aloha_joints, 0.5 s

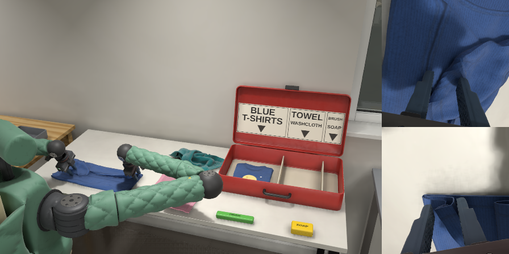R joints 88 54 -91 128 62 -82 -13, 682 -182 29, 42 0 -91, -91 -1 -42, 30. L joints 87 55 -91 136 61 -86 -7, 617 173 32, 42 0 -91, 91 1 42, 30. Torso joints 463. Base. Camera -817 -1023 1146, 84 30 -44, 32 -95 -3
[1.521, 0.953, -1.582, 2.381, 1.071, -1.496, -0.116, 0.27, 1.530, 0.935, -1.590, 2.242, 1.088, -1.431, -0.234, 0.27, 0.463, 0.000, 0.000, 0.000]

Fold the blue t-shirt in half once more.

[1.545, 0.967, -1.558, 2.404, 1.116, -1.517, -0.121, 0.40, 1.553, 0.939, -1.567, 2.275, 1.128, -1.466, -0.214, 0.40, 0.464, 0.000, 0.000, 0.000]
